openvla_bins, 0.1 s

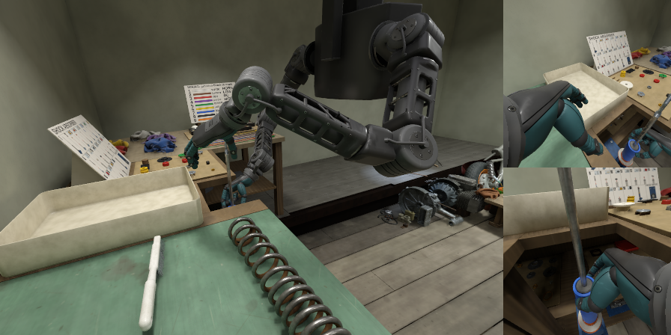R -70 156 886, -3 95 -30, -99 1 15, 26, tips 15 18 124, 15 72 125, 6 45 63, -10 43 56. L -95 -29 619, 3 64 77, 100 -8 2, 84, tips 15 3 124, 21 -96 126, 4 -96 126, -12 -97 122. Base. Camera 1182, -7 -94 -35

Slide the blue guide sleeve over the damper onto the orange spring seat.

128 131 129 128 128 128 28 128 128 128 128 128 128 128 128 128 128 128 128 128 128 128 128 128 128 223 128 128 128 128 128 128 128 128 128 128 128 128 128 128 128
